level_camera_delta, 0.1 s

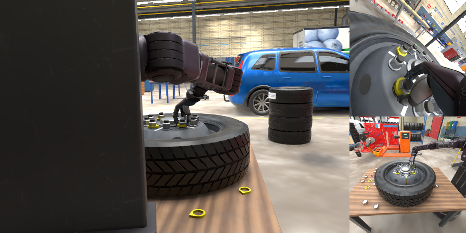R 25 235 1190, 0 100 0, -78 1 63, 37, tips 12 14 104, 20 64 105, 6 62 105, -8 36 47, -18 35 43. Base. Camera 463, -1 17 99, 100 3 0

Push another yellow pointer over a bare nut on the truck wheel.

R500507500500500500485t501512498i500494499m500495499r500500501l500500500
